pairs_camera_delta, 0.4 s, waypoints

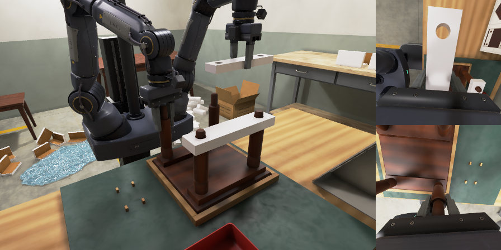R -69 -2 655, 3 90 44, -74 32 -59, 35. L 172 -201 732, 4 90 44, 53 35 -77, 54. Base. Camera 458, -3 -90 -44

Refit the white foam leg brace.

R: position x=+0 y=+1 z=+0 rotation rx=+1.8 ry=+47.0 rz=+23.0 grip=-11 | L: position x=+0 y=+0 z=+0 grip=-4 | base forward=+0 left=+0 turn_left=+0.0
